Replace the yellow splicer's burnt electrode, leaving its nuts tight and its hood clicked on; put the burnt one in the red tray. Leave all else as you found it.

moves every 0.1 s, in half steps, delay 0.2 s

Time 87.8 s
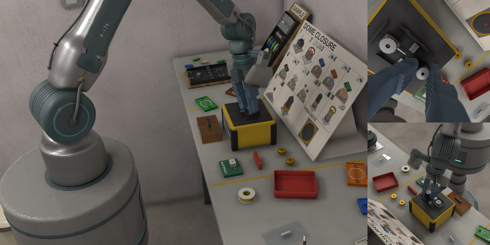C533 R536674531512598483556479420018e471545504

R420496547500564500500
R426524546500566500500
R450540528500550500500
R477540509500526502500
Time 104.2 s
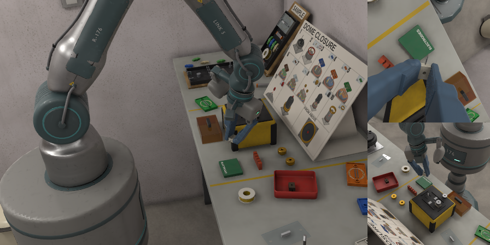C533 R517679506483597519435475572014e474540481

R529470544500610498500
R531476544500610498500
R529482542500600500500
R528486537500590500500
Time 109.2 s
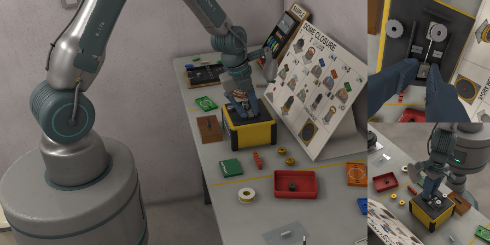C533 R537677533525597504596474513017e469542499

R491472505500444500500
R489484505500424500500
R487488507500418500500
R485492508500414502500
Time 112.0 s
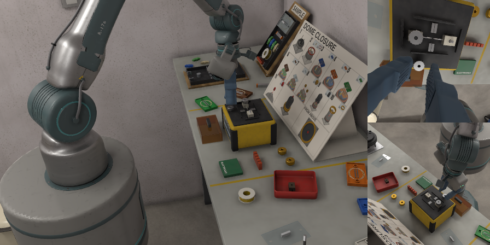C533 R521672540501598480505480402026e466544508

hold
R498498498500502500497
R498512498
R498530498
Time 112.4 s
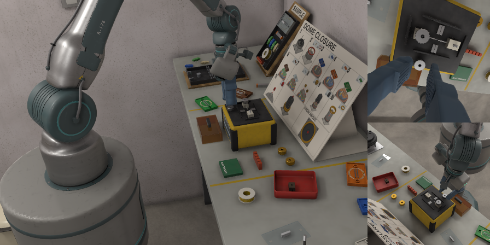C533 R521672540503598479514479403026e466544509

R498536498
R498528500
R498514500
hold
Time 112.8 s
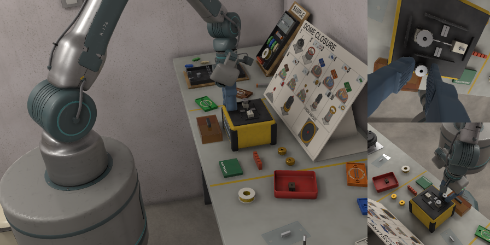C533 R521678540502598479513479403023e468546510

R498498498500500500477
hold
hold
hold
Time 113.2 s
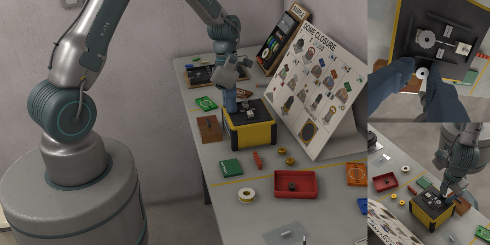C533 R520679541502598479513479403023e469547511

hold
hold
hold
R500482496
R503462494
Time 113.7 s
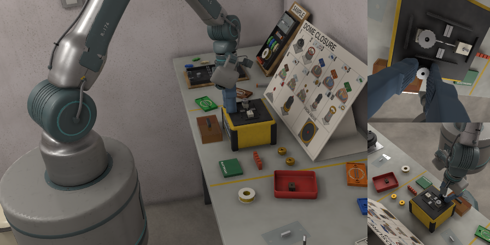C533 R520679541502598479513479403018e469547511

R522450480
R549452461
R564470451
R562490451
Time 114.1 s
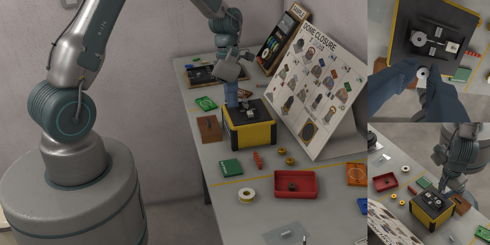C533 R523672539503598479513479403018e467545509

R540506464500500498500
R520512482
R505510495
hold
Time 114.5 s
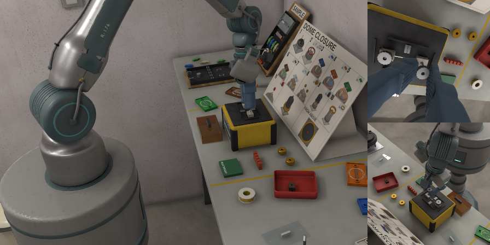C533 R534671530502598480513480403018e472546504

R498500500
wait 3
R498500498
R498502496
R498502496
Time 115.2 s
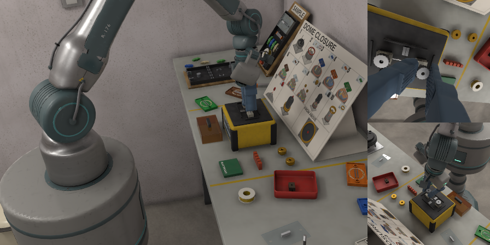C533 R534672530503598479513479403018e473546504

R498502498
R498504500
R498506498
R498508498
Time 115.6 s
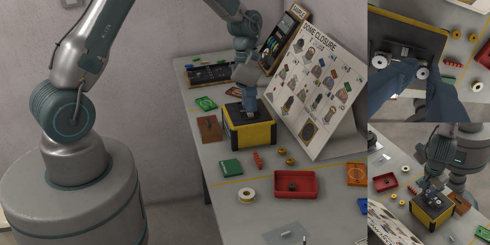C533 R534673530503598480513479403018e473547504

R498508498
hold
hold
hold
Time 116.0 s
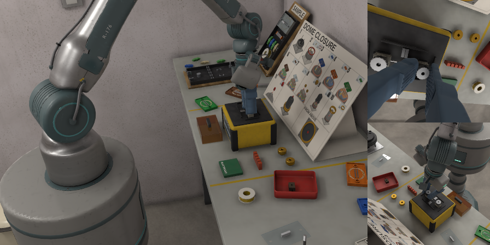C533 R534675530503598479513479403018e474548505

hold
R496498498500530500500
R494498499500562500500
R490498501500594500500
R490498503500612500500
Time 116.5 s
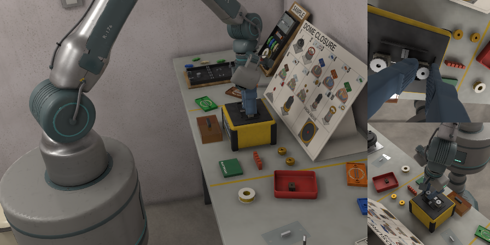C533 R534675530500598479500479402018e475549505

R489498505500624500500
R491498507500626500500
R493498509498626500500
R495498509498624500500
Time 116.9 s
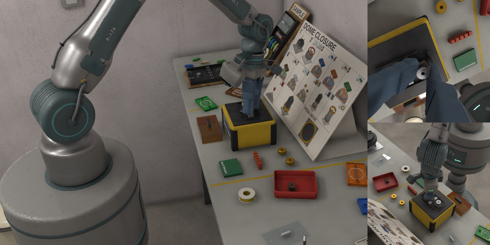C533 R532675531487598484440479423018e478551504

R497498510498624500500
R501498510498626500500
R503498510498626500500
R505498511498626500500
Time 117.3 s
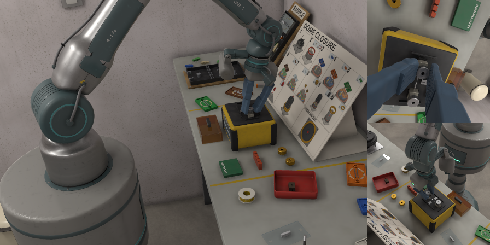C533 R531675533479598500402479497018e480551500

R507498509498624500500
R509498507498624500500
R510498503498624500500
R510498501498624500500
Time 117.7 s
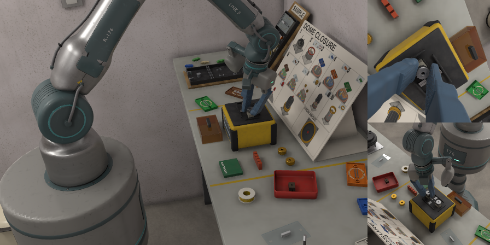C533 R532675535486598516436479573018e478547496

R510498499498622500500
R510498497498616500500
R509498495498608500500
R507498493500598500500
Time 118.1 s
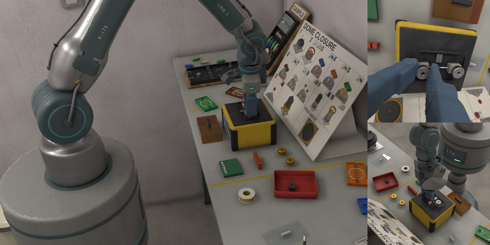C533 R535675536503598521514479597018e474543494

R505498493500594500500
R503498490500592500500
R503498490500594500500
R501498490500596500500
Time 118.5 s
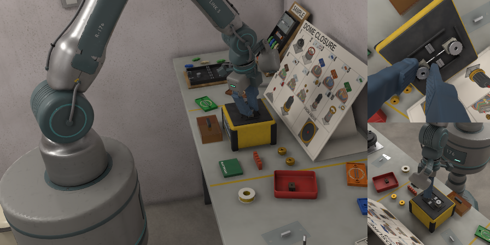C533 R536675535516598514574479564018e470541496

R499498488500598500500
R499498488500598500500
R497498490500586500500
R497498492500566500500
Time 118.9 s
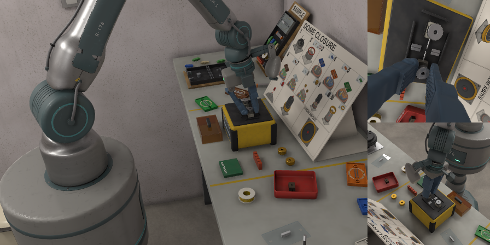C533 R537675533521598501598479505018e469542499

R497498494500540500500
R498498496
hold
hold
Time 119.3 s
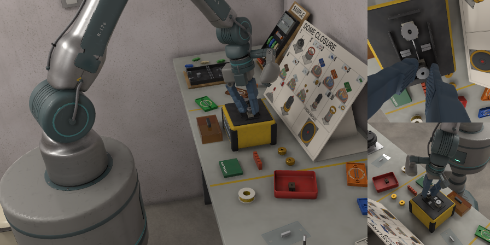C533 R537675532519598492589480460018e470543501

R498498498500500500510
R498498498500500500509
hold
hold
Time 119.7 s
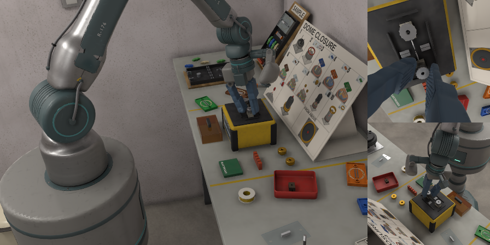C533 R537675532518598492589480458028e470543501

R500498500500486500500
R504498502500460500500
R505498505500432500500
R503498506502414500500
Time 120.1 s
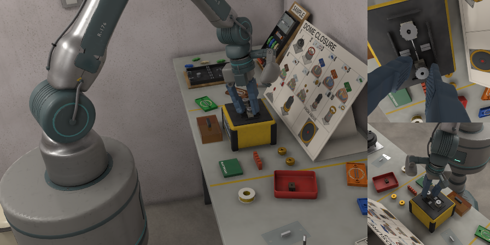C533 R537676532519598493591480464027e470543501

R501496510502406500500
R497496510502404498500
R495498511502406498500
R493498509502406500500
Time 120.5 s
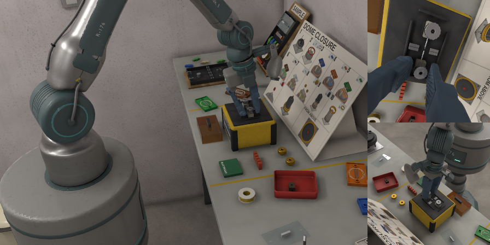C533 R538675534520598504596480521027e470542499

R491498509502404500500
R489498507502402500500
R487498505500398500500
R485496504500390500500
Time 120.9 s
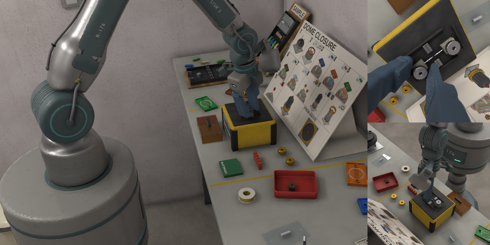C533 R537676536513598516563479575027e471542496

R484496502502382500500
R484496498502376500500
R482498496502372500500
R483498492502372500500
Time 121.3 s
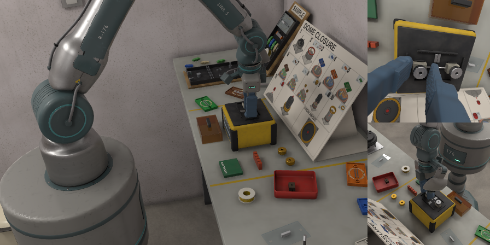C533 R534675537496598520481479596027e475545495

R485498488502374502500
R488498484500374502500
R492498485500374500500
R494498483500374500500
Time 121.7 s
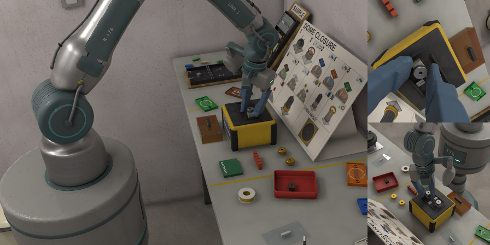C533 R531675535483598512419479555027e479548496

R498498484500376500500
R502498482500376500500
R506498485502374500500
R508498485500374500500
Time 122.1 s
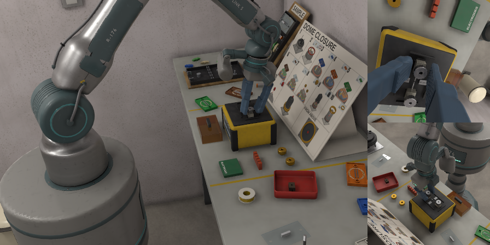C533 R531676532480598494406479473027e480550501

R510498487500374500500
R511498491500374500500
R513498495500386500500
R510498501500412500500
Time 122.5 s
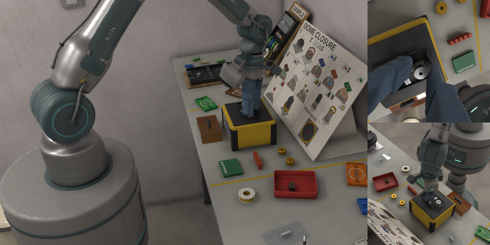C533 R533676530491598481461479410027e478550504

R506496503500444498473
R502498502500474498500
R498498500
hold
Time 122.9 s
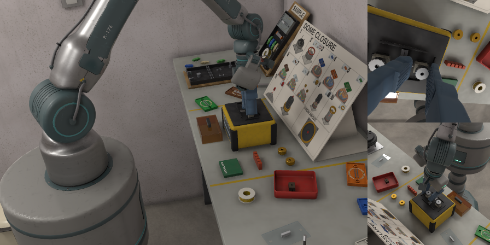C533 R535676530503598479514479403027e474548505

hold
hold
R498498498500514500500
R494498497500542500500
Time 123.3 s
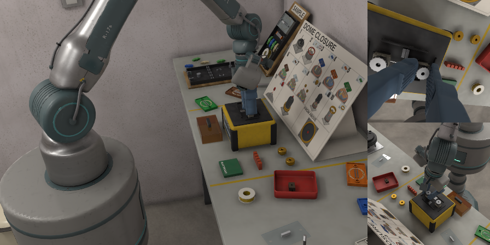C533 R535676530503598479515479403018e474548505

R492498499500574500500
R490498501500602500500
R487498505500618500500
R489498507500624500500
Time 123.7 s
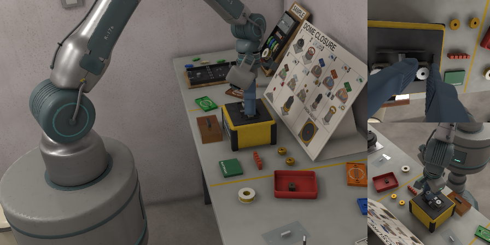C533 R534676530496598479481479404018e476549505

R491498509500626500500
R493498509498626500500
R495498511498628500500
R499498512498626500500
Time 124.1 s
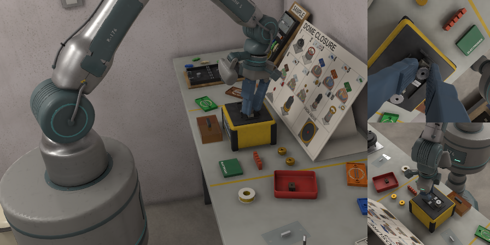C533 R531676532481598492410479462018e480551502

R501498512500626500500
R503498510500626500500
R505498509498626500500
R507498507498626500500
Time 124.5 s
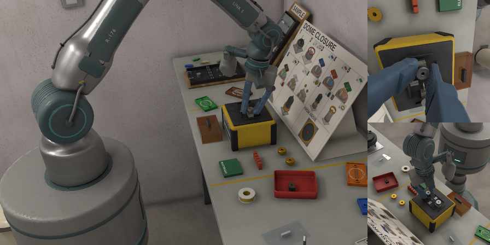C533 R532676534482598510414479546018e480549497

R509498505498626500500
R510498503500626500500
R510498501500624500500
R510498497498618500500
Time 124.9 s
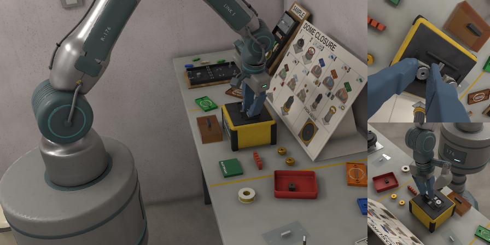C533 R534676536496598520480479596018e476545494

R509498495498612500500
R507498493500604500500
R505498493500598500500
R505498493500594500500
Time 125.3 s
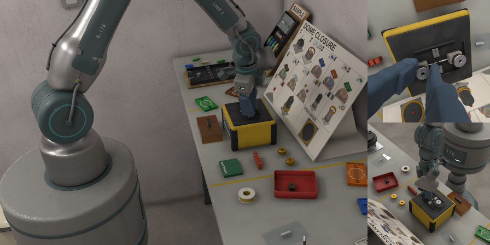C533 R536676535510598518547479586018e473542495

R503498490500594500500
R501498490500594500500
R499498488500596500500
R499498488500600500500
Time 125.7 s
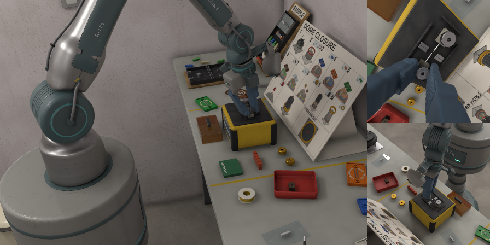C533 R537676534520598507593479532018e470541498

R497498488500596500500
R497498490500580500500
R497498494500556500500
R496498496500530500500
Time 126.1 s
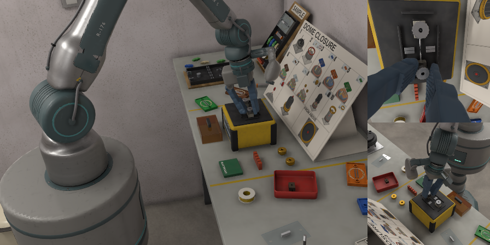C533 R537676532519598494593480470018e470543501

hold
R498498498
hold
R498498498500500500510
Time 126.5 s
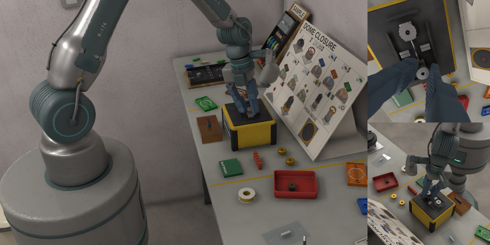C533 R537676532518598491588480458018e470543502

R498498498500500500509
hold
hold
R498498500500498500500
R502498500500476500500
